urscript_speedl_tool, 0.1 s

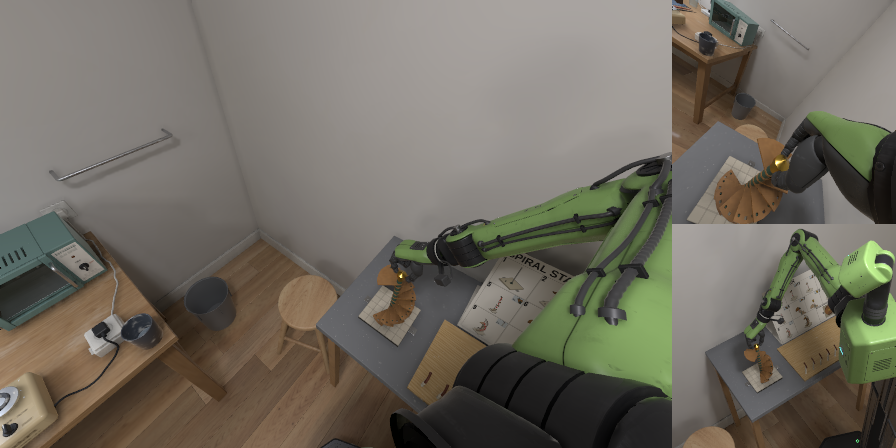R 180 618 412, -1 100 1, -73 -1 69, 13, tips 15 28 125, 15 67 125, 7 45 69, -11 42 62. Base. Head -29 46. Camera 859, 0 72 70, 100 0 0

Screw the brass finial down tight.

speedl(in_tool([0.000, 0.000, 0.000, 0.00, 0.00, 0.00]), a=5)
rq_move(213)
set_thumb([-0.050, 0.012, 0.000])
set_index([0.049, -0.014, 0.000])
set_middle([0.000, 0.000, 0.000])
set_ring([0.000, 0.000, 0.000])
set_base([0.000, 0.000, 0.00])
set_head([0.00, 0.00])
